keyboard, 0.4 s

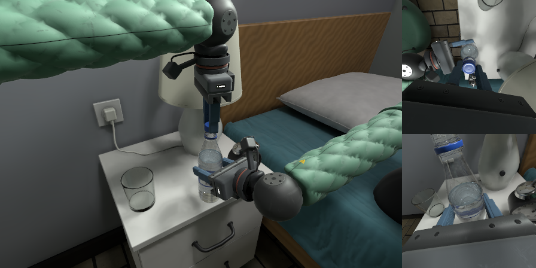R 16 382 456, -60 28 75, 78 0 62, 59. L 21 252 449, 1 100 0, -26 1 96, 30. Camera 484, 0 53 85, 100 0 0

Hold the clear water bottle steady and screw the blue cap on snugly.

R> x2 L> f9 x30
